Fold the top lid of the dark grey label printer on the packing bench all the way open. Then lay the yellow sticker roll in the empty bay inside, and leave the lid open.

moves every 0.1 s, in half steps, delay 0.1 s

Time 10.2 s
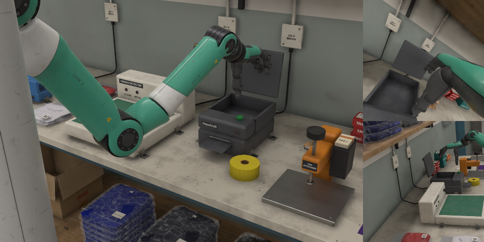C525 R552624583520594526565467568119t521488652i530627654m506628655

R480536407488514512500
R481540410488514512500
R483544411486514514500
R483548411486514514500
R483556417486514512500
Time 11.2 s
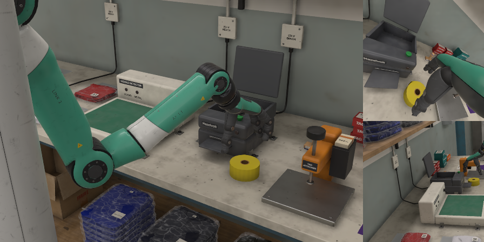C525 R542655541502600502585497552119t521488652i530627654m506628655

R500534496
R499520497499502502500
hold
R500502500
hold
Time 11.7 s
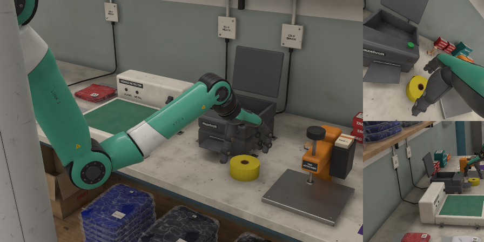C525 R542661540500600500586500550119t521488652i530627654m506628655

hold
R502520501t500505501i500498500m500498500
R502542501t500511501i500493500m500493500
R503548499t500514501i500490500m500489500
R501542498t500511500m500489500
R500528500t500510499i500492499m500489499
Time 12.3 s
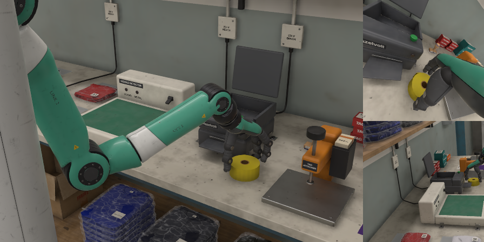C525 R543670540499600500586500550098t521500654i530617655m506620655

R499514502t500510500i500489500m500489500
Rt500506500i500489500m500488500
Rt500501500i500501500m500500501
Rt500509500i500499500m500500499
Rt500517499i500495500m500499499
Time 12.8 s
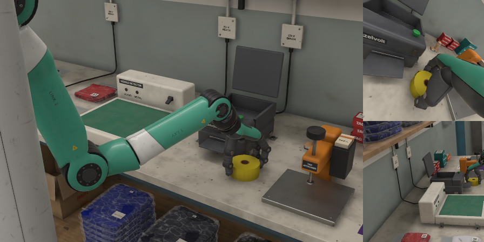C525 R543673540500600500586500550084t522506653i530610655m506610655

Rt501520499i500489500m500495499
Rt501517500m500493500
Rt501518499i499486500m500490500
hold
R500496500i499487500
R500482500m500492499
R500464500
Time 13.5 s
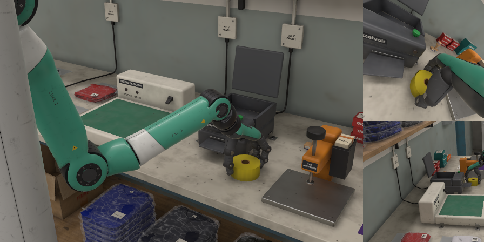C525 R543672540500600500586500550080t521509653i530609655m505611655

R500442500
R500422500500502500500
R500408500498504499500
R500402500497506501500
R501400509499508502500
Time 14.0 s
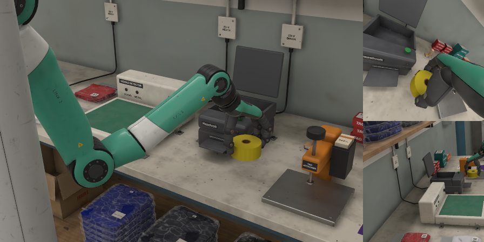C525 R543653540501600500587499548080t521509653i530609655m505611654

R502404520499508502500
R502422546499510502500
R503442575500514500500
R503468590500514500500
R503488597500514500500
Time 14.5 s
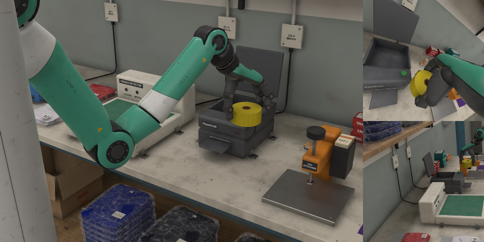C525 R543632553500600500592500539080t521509653i530609655m505611654

R504502599500514500500
R503508601500512500500
R504510599501512498500
R502508598501512498500
R502508594501512498500
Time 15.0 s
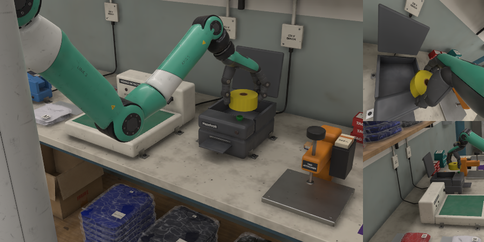C525 R545633580499600499596501527080t521509653i530609655m505611654

R503508586501510498500
R502506568503508499500
R501504548503506499500
R502502531501504498500
R501502518501502498500
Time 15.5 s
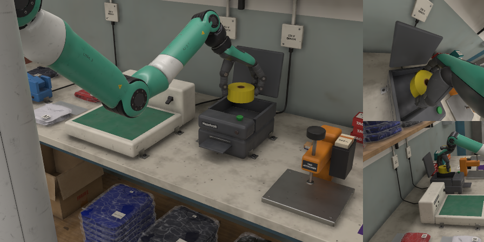C525 R546635599499600499598501518080t521509653i530609655m505611654

hold
hold
R500498500
hold
R500502500
R500514500
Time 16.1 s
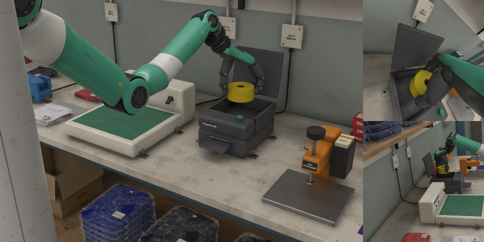C525 R546635601500600500598500518080t521509653i530609655m505611654

R500532500
R500552500
R500564500
R500560500
R500550500
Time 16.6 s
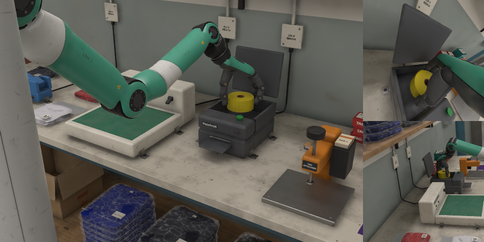C525 R546646601500600500598500518080t521509653i530609655m505611654

R500538500
R498524499
R500510500
Rt500519499m502492499
hold
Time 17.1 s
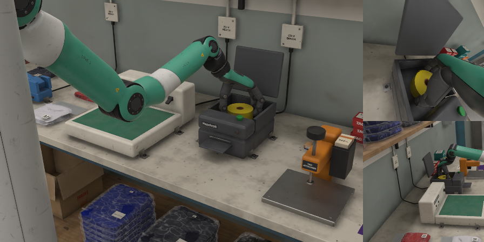C525 R546655601500600500598500518080t521509653i530609655m505610654

hold
Rt500510500i499494500m500496500
R500498500t501500500i499500500m499500500
Rt500499500i500501500m499501500
Rt500499500i500502500m500502500
Rt500498500i500502500m500502500
R500494500t500498500i500503500m500503500
R500480500t500490500i500508500m500508500
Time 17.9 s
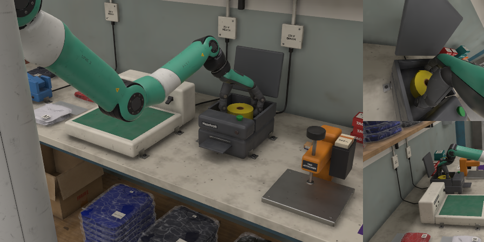C525 R546655601500600500598500518086t521506653i530612655m505613654

R500462500t500490500m500507500
R500436500t500493500m500504500
R497418497
R491408485
R481408473
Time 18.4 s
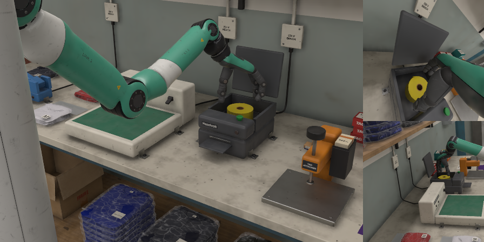C525 R545639600500600500598500518103t521497653i530619655m505620654

R472424458
R466444451
R472464458
R482478471
R491492485
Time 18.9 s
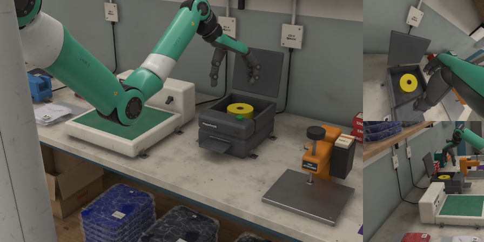C525 R538623590501600501598499518102t521497653i530619655m505620654

hold
R500498500
hold
hold
hold
